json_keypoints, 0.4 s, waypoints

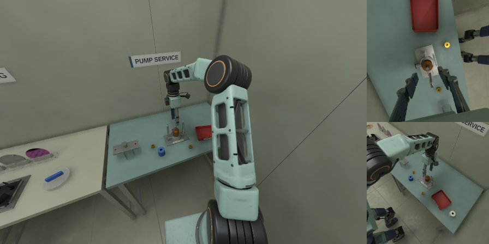R 606 61 179, -1 -1 -100, -98 -19 1, 63. Base. Camera 2 119 691, 74 -14 -66, -19 -98 0
{"arm": {"points": [606.8, 61.2, 298.7, 646.4, 68.4, 178.3, 564.8, 52.6, 179.2]}, "base": [0.0, 0.0, 0.000]}

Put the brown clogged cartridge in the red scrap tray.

{"arm": {"points": [607.1, 60.2, 202.3, 647.3, 67.2, 82.0, 565.6, 51.5, 82.6]}, "base": [-0.2, 0.1, 0.000]}
